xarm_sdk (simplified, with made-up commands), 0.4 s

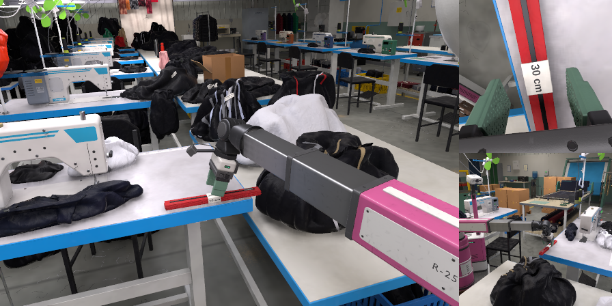R 325 793 47, -22 24 -95, 73 68 0, 63. Camera -480 304 523, 82 44 -36, 46 -89 -3
arm.set_servo_cartesian([325.2, 793.2, 47.4, 180.0, -19.1, 133.0])
arm.set_gripper_position(570)

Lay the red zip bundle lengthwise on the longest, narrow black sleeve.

arm.set_servo_cartesian([320.6, 800.7, 23.1, 180.0, -19.1, 133.0])
arm.set_gripper_position(470)
